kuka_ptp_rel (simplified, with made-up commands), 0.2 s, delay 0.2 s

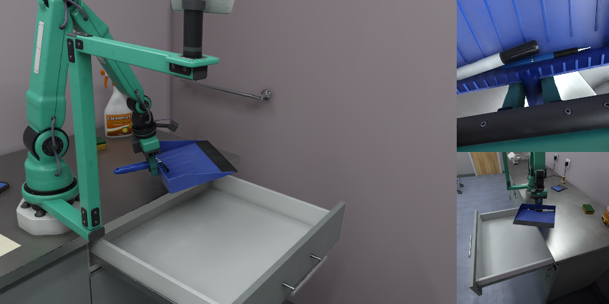R joints 8 5 144 19 16, 299 -44 203, 19 -3 -98, -41 -91 -5, 22. Camera -476 -976 758, 71 59 -38, 65 -76 5

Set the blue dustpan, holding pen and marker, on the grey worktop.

PTP_REL {A1 -9.68, A2 0.61, A3 0.60, A4 0.68, A5 8.46}
GRIP(0.0)
